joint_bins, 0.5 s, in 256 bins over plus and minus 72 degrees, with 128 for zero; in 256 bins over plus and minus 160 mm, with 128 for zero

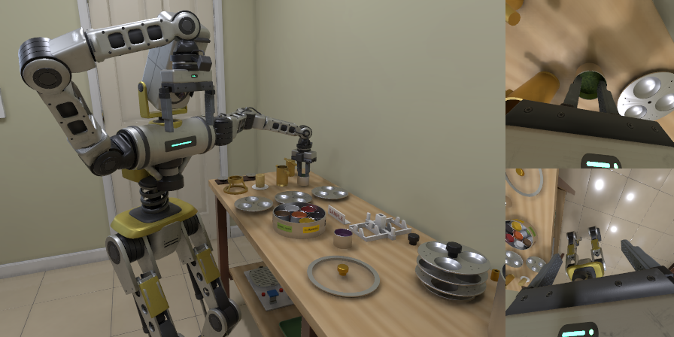R joints 153 32 -109 97 -37 102 -118, 318 -126 432, 0 0 -100, 0 -100 0, 110. L joints 87 119 -104 71 -83 74 -138, 95 714 54, 1 0 -100, 100 0 1, 30. Torso joints 382. Base. Camera 959 -643 557, -63 72 -28, 76 65 -2

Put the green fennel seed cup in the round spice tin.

128 128 128 127 128 128 128 255 119 138 155 162 124 146 146 79 127 128 128 128
